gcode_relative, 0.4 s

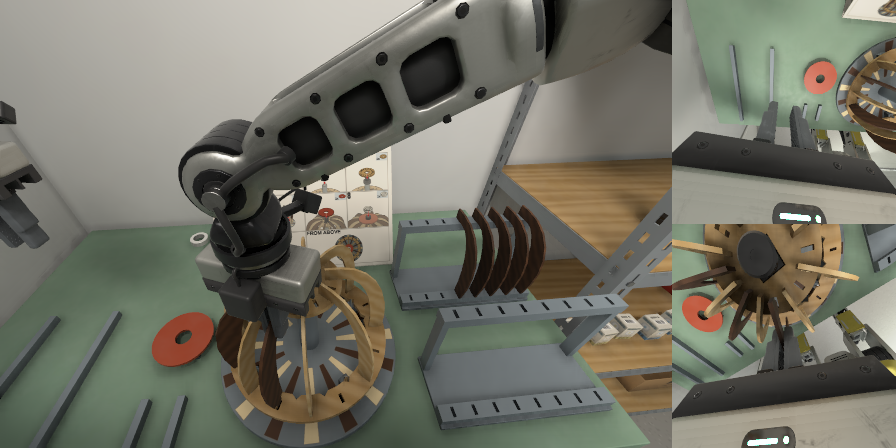R 311 85 201, 0 -1 -100, -25 -97 1, 4. L 379 420 272, 0 0 -100, -2 -100 0, 18. Base. Head 2 38. Camera 126 4 506, 78 3 -62, 4 -100 0

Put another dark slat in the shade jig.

T1 G91 G1 X-0.5 Y-0.1 Z-2.9 A0.0 B0.0 C0.0 S0.0
